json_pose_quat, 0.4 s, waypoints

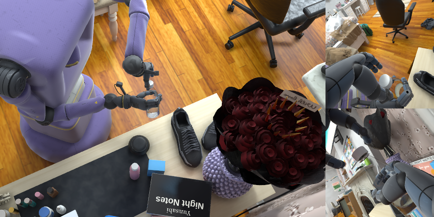R 566 -7 901, 64 76 -9, 73 -57 38, 25, tips 17 23 104, 26 64 105, 7 64 105. L 525 0 998, 29 -23 -93, 19 -94 29, 60, tips 18 0 105, 26 -75 107, 7 -75 107. Camera 701 -665 2337, -6 39 -92, 95 32 8
{"right": {"position": [0.566, -0.007, 0.901], "rotation": [0.160, -0.596, -0.438, -0.654], "gripper": 0.025, "thumb": [0.017, 0.023, 0.104], "index": [0.026, 0.064, 0.105], "middle": [0.007, 0.064, 0.105]}, "left": {"position": [0.525, 0.000, 0.998], "rotation": [0.132, 0.975, 0.115, 0.134], "gripper": 0.060, "thumb": [0.018, 0.000, 0.105], "index": [0.026, -0.075, 0.107], "middle": [0.007, -0.075, 0.107]}}

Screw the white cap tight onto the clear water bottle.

{"right": {"position": [0.559, -0.019, 0.901], "rotation": [0.161, -0.602, -0.430, -0.654], "gripper": 0.010, "thumb": [0.021, 0.046, 0.097], "index": [0.026, 0.046, 0.100], "middle": [0.007, 0.055, 0.104]}, "left": {"position": [0.509, 0.030, 1.034], "rotation": [0.146, 0.961, 0.204, 0.121], "gripper": 0.059, "thumb": [0.017, -0.002, 0.106], "index": [0.026, -0.076, 0.107], "middle": [0.007, -0.077, 0.106]}}
